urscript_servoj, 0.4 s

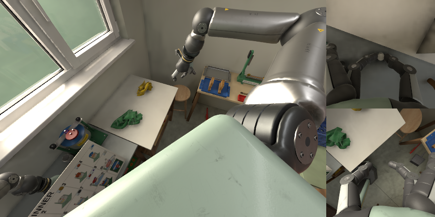R joints 128 73 -126 116 -75 0 -138, 500 -404 392, 25 0 -97, -1 -100 0, 37, tips 0 -28 145, 23 102 129, 0 26 146, -23 102 129. L joints 54 57 -99 67 -54 12 60, 392 444 19, -18 -23 -96, -78 63 0, 12, tips 0 16 144, 23 -98 133, 0 -13 145, -23 -94 137. Torso joints 849. Base. Camera 114 -38 843, 46 -30 -84, -54 -84 0
servoj([2.2289, 1.2666, -2.1931, 2.0323, -1.3071, -0.0052, -2.4019]) # right
rq_move(180) # right
set_thumb([0.000, -0.028, 0.145]) # right
set_index([0.023, 0.102, 0.129]) # right
set_middle([0.000, 0.026, 0.146]) # right
set_ring([-0.023, 0.102, 0.129]) # right
servoj([0.9434, 1.0028, -1.7261, 1.1677, -0.9503, 0.2062, 1.0545]) # left
rq_move(232) # left
set_thumb([0.000, 0.016, 0.144]) # left
set_index([0.023, -0.098, 0.133]) # left
set_middle([0.000, -0.013, 0.145]) # left
set_ring([-0.023, -0.094, 0.137]) # left
set_torso([0.849])
set_base([0.000, 0.000, 0.0000])

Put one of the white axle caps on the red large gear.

set_middle([0.000, 0.027, 0.146]) # right
set_ring([-0.023, 0.102, 0.130]) # right
servoj([0.9928, 1.0606, -1.6993, 1.2691, -1.0154, 0.1770, 1.0843]) # left
rq_move(255) # left
set_thumb([0.000, 0.004, 0.140]) # left
set_index([0.023, -0.088, 0.140]) # left
set_middle([0.000, 0.004, 0.138]) # left
set_ring([-0.023, -0.090, 0.140]) # left
set_base([0.000, 0.000, 0.0002])
